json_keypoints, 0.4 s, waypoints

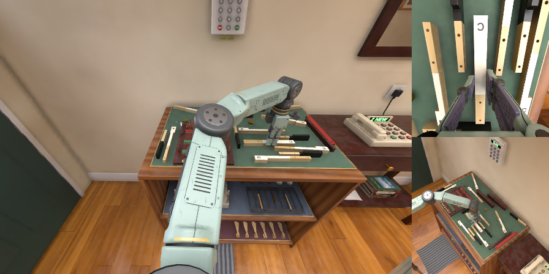R 625 -529 44, 0 0 -100, -91 41 0, 22. Base. Camera 234 -34 519, 71 -31 -64, -40 -92 0
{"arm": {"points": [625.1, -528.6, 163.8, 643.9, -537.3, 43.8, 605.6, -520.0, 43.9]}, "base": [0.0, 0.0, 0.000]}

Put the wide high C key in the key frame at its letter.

{"arm": {"points": [629.6, -521.6, 242.2, 638.5, -525.6, 122.2, 620.7, -516.2, 122.3]}}
